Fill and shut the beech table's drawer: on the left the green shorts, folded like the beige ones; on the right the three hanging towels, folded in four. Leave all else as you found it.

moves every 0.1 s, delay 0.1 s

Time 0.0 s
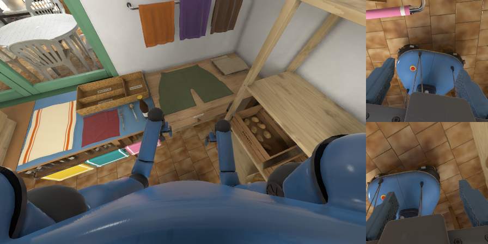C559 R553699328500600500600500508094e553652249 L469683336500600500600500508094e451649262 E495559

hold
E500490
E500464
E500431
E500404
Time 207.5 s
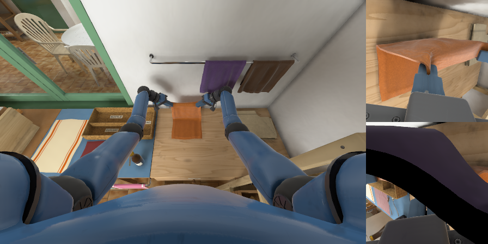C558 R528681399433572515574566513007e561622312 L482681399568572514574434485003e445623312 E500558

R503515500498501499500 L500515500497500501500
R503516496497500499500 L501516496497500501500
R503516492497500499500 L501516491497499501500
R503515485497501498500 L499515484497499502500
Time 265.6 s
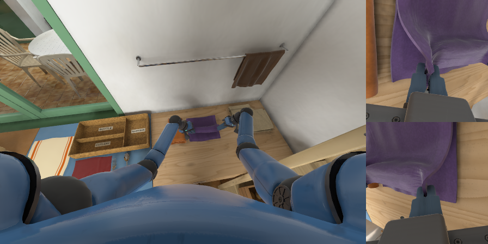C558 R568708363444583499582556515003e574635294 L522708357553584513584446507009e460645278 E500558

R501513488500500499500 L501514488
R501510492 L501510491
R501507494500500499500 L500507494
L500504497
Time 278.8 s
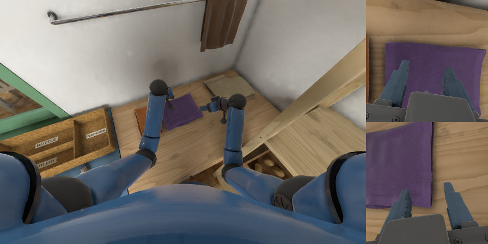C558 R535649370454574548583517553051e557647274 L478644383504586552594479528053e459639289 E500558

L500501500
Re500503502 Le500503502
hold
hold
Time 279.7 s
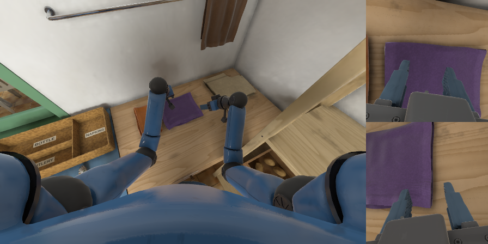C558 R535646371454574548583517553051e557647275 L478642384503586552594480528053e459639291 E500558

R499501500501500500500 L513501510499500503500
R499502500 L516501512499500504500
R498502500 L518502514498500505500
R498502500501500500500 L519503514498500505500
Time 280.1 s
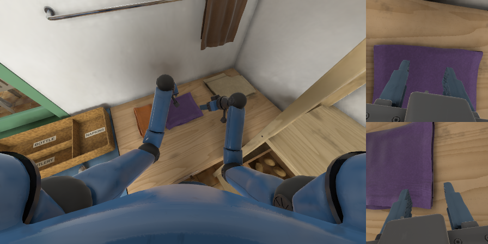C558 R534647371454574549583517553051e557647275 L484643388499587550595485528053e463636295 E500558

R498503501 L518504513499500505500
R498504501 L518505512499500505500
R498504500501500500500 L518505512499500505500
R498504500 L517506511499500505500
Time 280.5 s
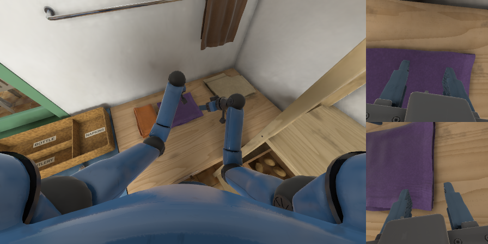C558 R533648371454573550583516553051e556647274 L492645394492587548596493528053e470630300 E500558

R498505500501500500500 L517506510499500505500
R498505501 L517506510499500505500
R498505501 L518506510498500505500
R497505500 L518507509498500505500
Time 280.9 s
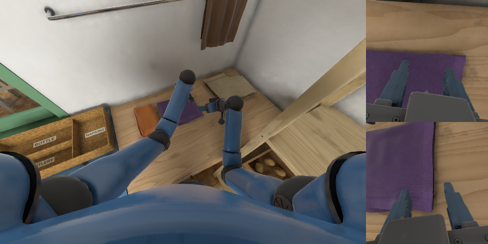C558 R532650371454573551583516553051e556648272 L499647398486587546596501529053e476624304 E500558

R497506500501500500500 L519508509499500504500
R497507501 L520511509499500504500
R497508500 L520512509499500504500
R497509500 L519514508499500503500
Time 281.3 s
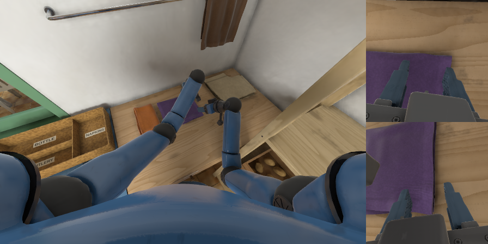C558 R531653371454572551583515553051e556648271 L507651403479587544595508529053e483616309 E500558

R497511501 L515515506499500503500
R497511501 L510515503500500503500
R498511501 L504513501500500502500
R498510501 L501511500
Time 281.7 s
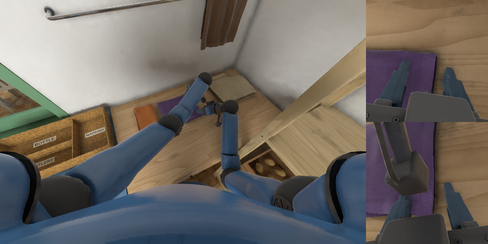C558 R530658372454572551583515553051e555649269 L515658406473586543595515529053e488606312 E500558

R498508501 L500508500
R499505500 L500505500
hold
hold
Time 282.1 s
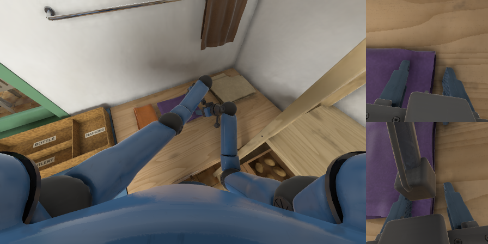C558 R529661372454572551583515553051e555649268 L515662406473586542594515529052e489605313 E500558

hold
R500501500499500500495 L500500500500501500493
hold
hold
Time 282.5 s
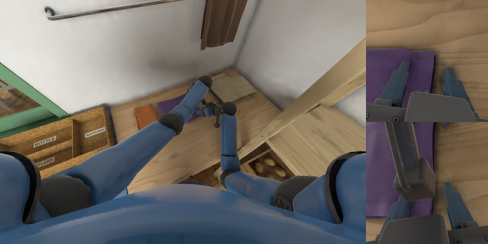C558 R529661373454572551583515554050e555649268 L515662406473586543595515528053e489605313 E500558

hold
hold
hold
R499501499500500500493 L499500500500499500494
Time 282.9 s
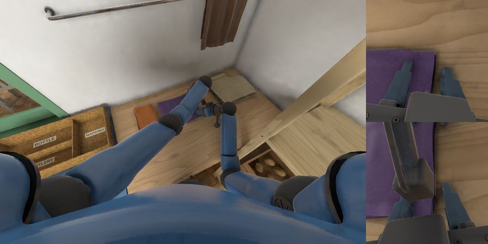C558 R529661372454572551583515553046e555649268 L515662406473586543595515528045e489605313 E500558

R498501498 L498500500
R497501498500500501494 L497500499500500500492
R497501498 L496501499
R497501498500500500492 L496501499500500500494
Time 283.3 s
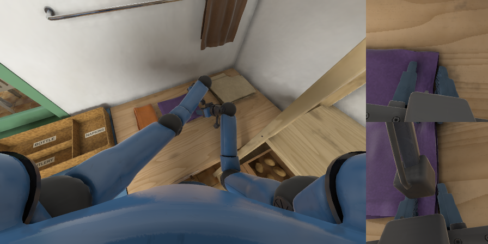C558 R528662372453572551583516553033e555649268 L514662406473586543595515529031e488606313 E500558

R496501498 L496501499
R496502498499500500494 L496501499500500500493
R497502498 L496501499
R497502498500500499494 L496501499500500500495
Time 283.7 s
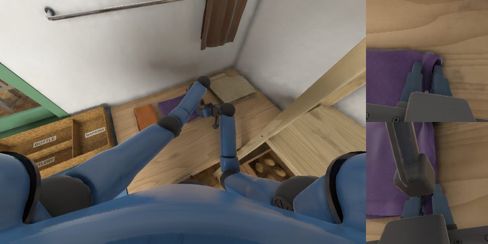C558 R527662371453572551583516553019e555649267 L513662405473586543595515529019e487608312 E500558

R497502498 L496501499
R497502498500500500493 L496501499499500500493
R497502498499500500493 L496501500499500500493
R497502498499499500494 L498501500500500500494
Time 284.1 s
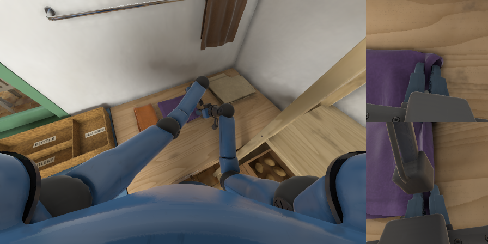C558 R526661371453572552583516553012e554650266 L511662405473586542595515529012e486610311 E500558

R498502499499499500494 L499501500500500500494
R499502499499500499494 L499501500500500500495
L499501501500500500495
L500501501500500500495
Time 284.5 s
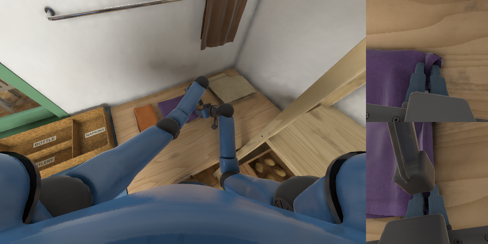C558 R525661370453572551583516553010e554649266 L511662405473586542595516529011e486611311 E500558

hold
hold
R500499499 L499498500
R499496499500500500500 L499495500501501498500
R498491499501500499500 L498491500501501497500
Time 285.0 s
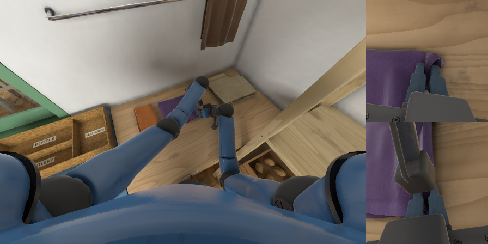C558 R525661370454572551583515553010e554649266 L510662404473586542594516529010e486611311 E500558

R497487498501499498500 L497487499501500497500
R496484497501500498500 L496484499501500496500
R496483496501500498500 L494484498501500495500
R494484496502500497500 L493484498501500495500
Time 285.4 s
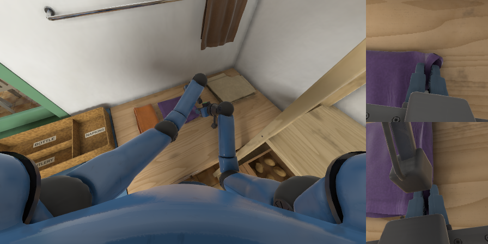C558 R524656369455573552584513553010e554649267 L509657404478587543595510528010e483615309 E500558

R492485496502500497500 L491484497501500494500
R490485495502500497500 L489485496502500494500
R489486494502499497500 L489486496502500494500
R489488494502500497500 L488488496501500494500
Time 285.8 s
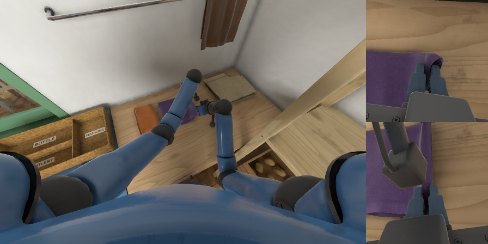C558 R520649367459573555584508554010e552649268 L506650402485588545596502528010e479619307 E500558

R489490494502500497500 L488490495501500493500
R488491494502500496500 L487492495502500493500
R487492494502500496500 L487492495502500494500
R487493494502500497500 L486492495502500494500
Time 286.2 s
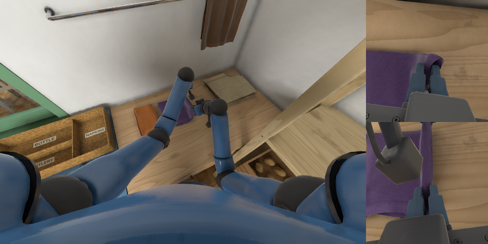C558 R516645365462573557584502554010e550649268 L501646400493588546596493528010e474624305 E500558

R487494493502500497500 L486494495502500494500
R487495493502500497500 L486495495502500494500
R487496493502500497500 L486497494501500493500
R487498493502499497500 L486498495501500493500
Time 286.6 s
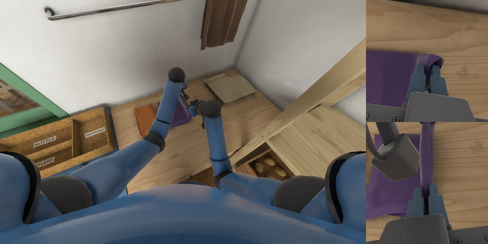C558 R509642363466573560584495554010e548649267 L495643397502587549594482528010e468628302 E500558

R487500494502499496500 L487500495502500494500
R487502494502500496500 L487502495502500494500
R487503493502500496500 L487503495502500494500
R488504493502500496500 L486504495502500494500
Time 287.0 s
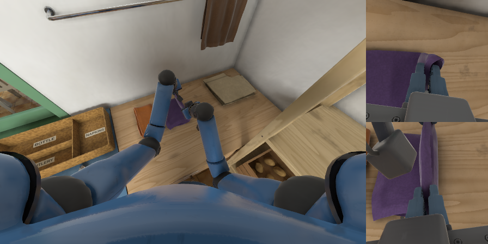C558 R504642360469573562584490554010e546649266 L490643395510586550592473528010e463633299 E500558

R488505494502500496500 L487505495502500493500
R488506494502500496500 L487506495502500493500
R488506494502500497500 L487506495502500494500
R488507494503500497500 L488507496501500494500
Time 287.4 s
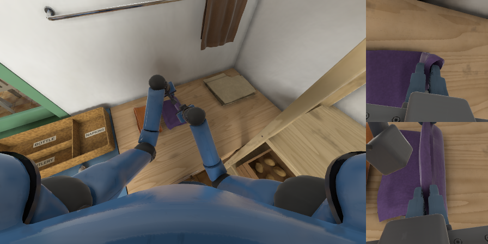C558 R499644358474572564583483553010e544649264 L484645393518583552589464527010e457637294 E500558

R488509494503500496500 L488509495501500494500
R489510494502500496500 L489510496502500495500
R491509495502500497500 L490510497501500496500
R494507496501500498500 L492508497501500497500
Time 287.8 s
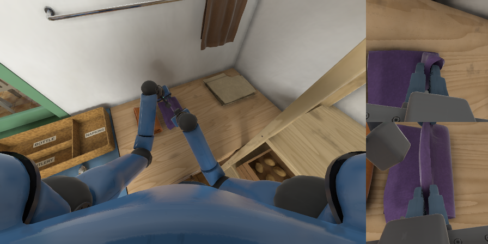C558 R493648355479571567582475552010e544650261 L478649390526580554585455526011e453640289 E500558

R496505497500499498500 L495505498501500498500
R498503498
R499501499500500500500 L499500501
hold
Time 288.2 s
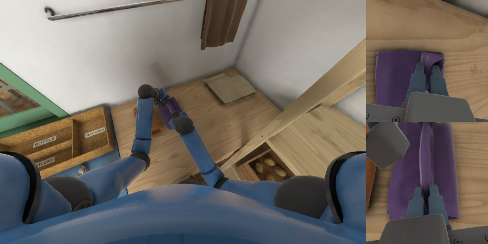C558 R490650354480571568581472552010e544650259 L476651389529579554584452525011e451642287 E500558

hold
R496502497 L495502499501500499500
R491505495501500499500 L491504497
R489507494 L488506496501500499500
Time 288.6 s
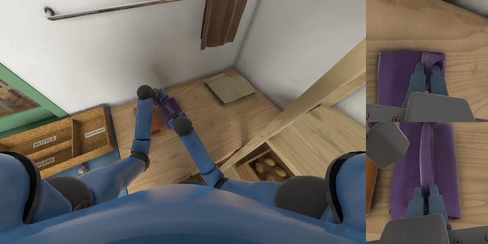C558 R489651353480570568581472552010e543650259 L474652388530578555583451525011e451642286 E500558

R489508494500500499500 L488508495
R490508495500500499500 L489508496500500498500
R491507495500500499500 L491507497
R494506496500500499500 L493506498
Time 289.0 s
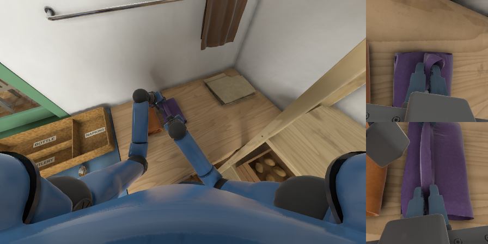C558 R484654352482570569580470551010e543650258 L470655386532577555582449525011e449644283 E500558

R496504497500499499510 L496504499501500500510
R498502498 L498502500
hold
hold
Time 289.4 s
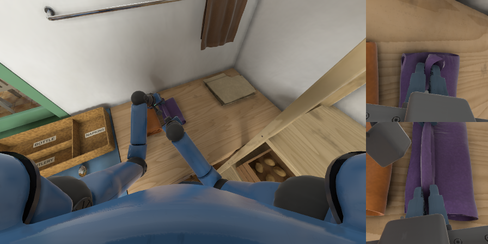C558 R482656351482570570580469552016e542650258 L468657386532577555582448524020e448645281 E500558

R500500500500500500514 L500500500500500500514
L499499499
R499498500 L498499499
R498497499 L496498498
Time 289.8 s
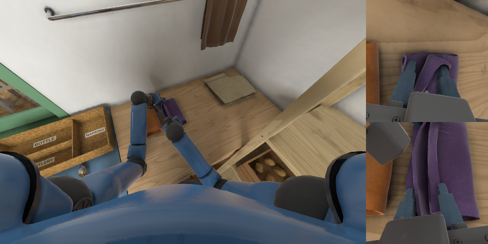C558 R482656350482570570580469552034e542650257 L468657386532577555582448524035e448645281 E500558

R497496499 L495496497
R496494498 L494494497
R496491498 L493491497
R497488499 L494488498
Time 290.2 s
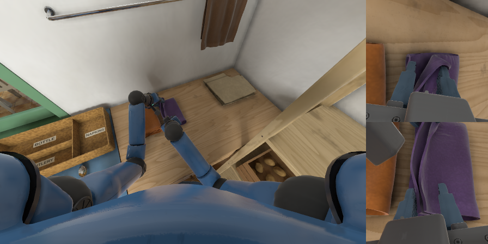C558 R481654350482570570580469552034e541650258 L465655385532577555582448524035e447645280 E500558

R498485499 L497485499
R500483499 L500483500
R501483500 L502483501
R501490501 L502489501
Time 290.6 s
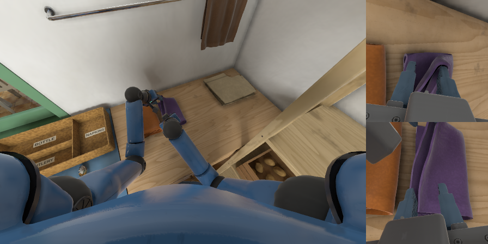C558 R481648349482570570580469552034e539649260 L464649384532577555582448524035e446644283 E500558

hold
hold
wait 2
L501500499
R501500499
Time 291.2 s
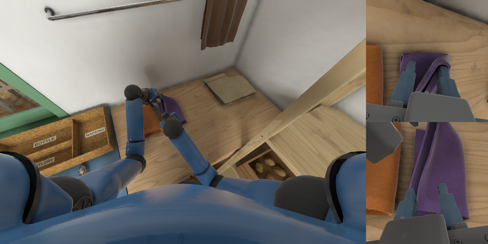C558 R481646350482570570580469552034e538649262 L465646385532577555582449524035e447643284 E500558

L501500500
hold
hold
hold
R502498498 L499501497
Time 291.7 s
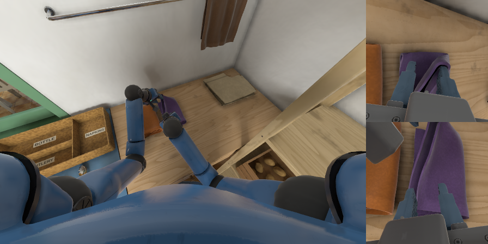C558 R481646350482570570580469552034e538649261 L465646384532577555582449524035e447643284 E500558

R504497496 L499503494
R506497494 L498504492
R508496493 L498503490
R510494493 L497503488
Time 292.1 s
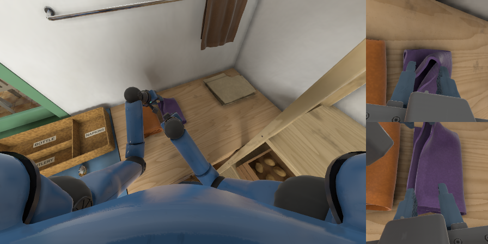C558 R483645348482570570580469552034e539649260 L464648382532577555582448524035e447644282 E500558

R511494493 L496502487
R511495494 L494500487
R511495495 L492497489
R511494496 L491494491
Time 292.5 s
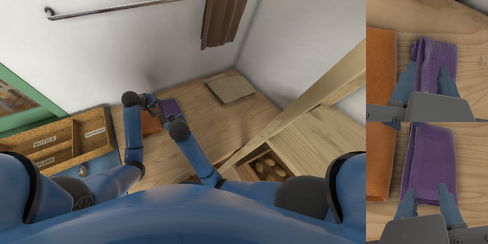C558 R488642345482570569580469552034e542650258 L462648376532577555582448524035e446646277 E500558

R510495498 L492491492
R507497498 L493489494
R505498498 L495489497
R503498499 L497493499
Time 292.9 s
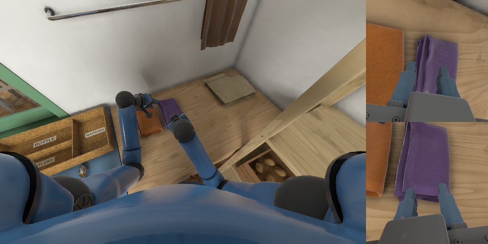C558 R491640344482570569580469552034e543650257 L459644373532577555582448524035e445647276 E500558

hold
L500499500
hold
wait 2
R500498500 L500498500
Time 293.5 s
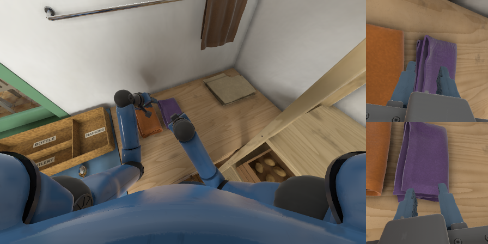C558 R492640344482570570580469552034e543650257 L458643373532577555582449524035e444646277 E500558

R500495500e500495500 L500494500e500495500
R500489500e500489500 L500489500e500489500
R500483500e500483500 L500483500e500483499
R500479499e499480501 L500479499e500480500
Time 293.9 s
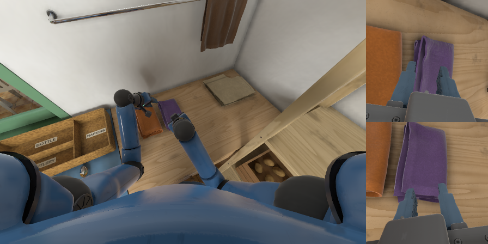C558 R492640344482570570580469552034e543651257 L458642373532577555582449524035e444647278 E500558

R500475499e498479502 L500474499e500478503
R500475500e498479502 L500475500e500479503
R500478500e499479501 L500479500e500479501
R500480500e500480500 L500481500e500480500
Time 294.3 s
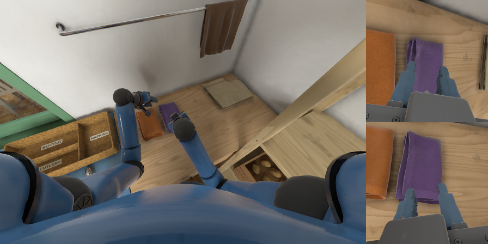C558 R492638344482570570580469552034e542650258 L458641373532577555582449524035e444646279 E500558

R500480500e500480500 L500480500e500480500
R500481500e501480499 L500480500e500480500
R500480500e501480499 L500480500e500480500
R500480500e500480500 L500480500e500480500
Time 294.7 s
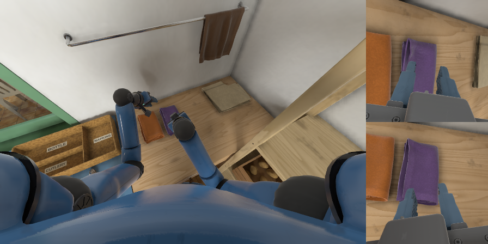C558 R492638344482570570580469552034e543651258 L458641373532577555582449524035e444647278 E500558

R500479500e500480500 L500479500e500480500
R500479500e500480500 L500479500e500480500
R500480500e500480500 L500480499e500480500
R500481499e501480499 L500481499e500480499
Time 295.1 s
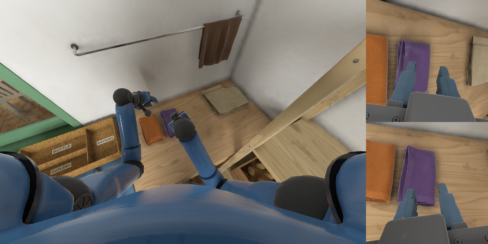C558 R492638344482570570580469552034e542651258 L458641373532577555582449524035e444647279 E500558

R500480499e500480500 L500480500e500480500
R500480500e500480500 L500480500e500480500
R500480500e500480500 L500480500e500480500
R500482500e501480499 L500481500e500480499
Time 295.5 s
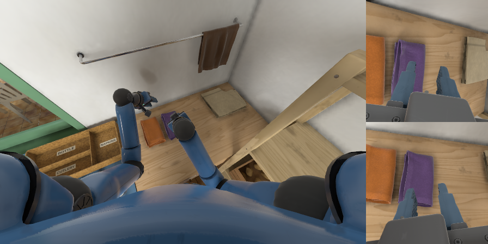C558 R492638344482570570580469552034e542651258 L458641373532577555582449524035e444647279 E500558

R500486500e503481497 L500486500e500481496
R500491500e503486497 L500492500e501487496
hold
hold
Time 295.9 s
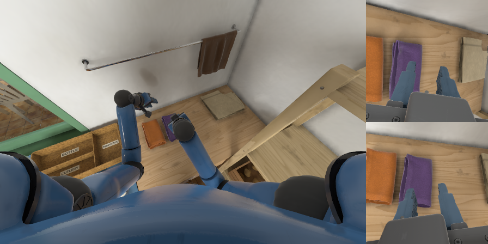C558 R492640344482570569580469552034e543651257 L458643373532577555582449524035e444646277 E500558

R500499500 L500499500
hold
hold
R503501501500500501503 L505495502502500500503
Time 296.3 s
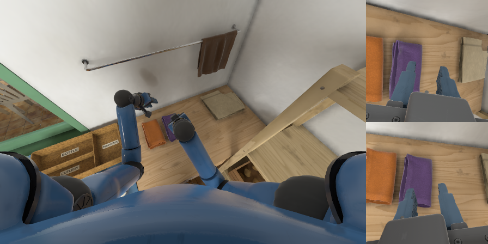C558 R492640343482570569580469552034e543650257 L458643373532577555582449524035e444646277 E500558

R506504502499500503505 L511490506504500500505
R509508504499499504500 L517486510505501500500
R511511506499499505508 L522482513507501500508
R513513507499499506500 L527479516509501499500
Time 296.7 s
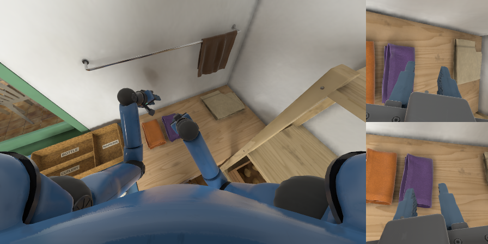C558 R495643345478570569580473553042e546651256 L464638377532573560582447521042e446646279 E500558

R514514508499498506503 L529477517510502499503
R514514508498498506500 L529477518511502500500
R513512507498498507503 L528477518511502500503
R512511507499498507500 L527479517511502499500
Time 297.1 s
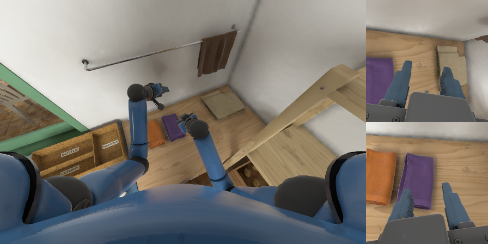C558 R500648348471569567581481555045e551652251 L475630383534565568582444511046e450644283 E500558

R511510507499498506500 L526481516511502499500
R509508506499498506500 L524484515511502500500
R507507505499499505503 L523485515511502502504
R506506505500499504500 L521487515511503503500
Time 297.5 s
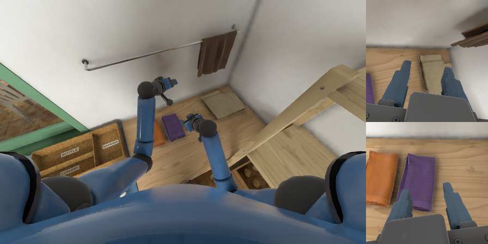C558 R505653351461566564581491558051e553652248 L487621391537551578582443498053e454642285 E500558

R506504505501498504500 L520488514511505504500
R506504505501498504500 L520489512511505505500
R505504505501499503503 L520489512512504505504
R505503505501499503500 L519489512512504505500
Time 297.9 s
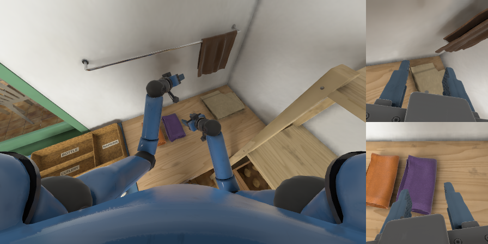C558 R508656354456563564580495560054e554652247 L497616397539540583585451484057e458641287 E500558

R505502504500498503500 L517490511511505506500
R504502504500498504500 L517490511511505506500
R503502504501498504500 L517491511511505505504
R503503504501498503500 L517492511511504505500
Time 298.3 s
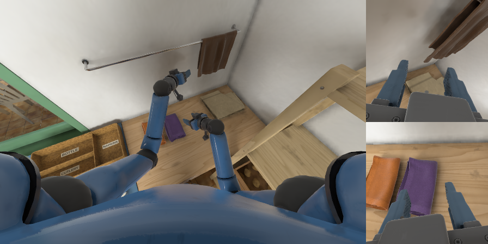C558 R510657356451560563578499562054e554652247 L505612403542529586588462470061e460640289 E500558

R503502504501499503503 L517491511511504505500
R503502504501499503500 L517492512511505505500
R503502504501498503505 L516492513511505505504
R503502505501498504500 L516492513511504505500
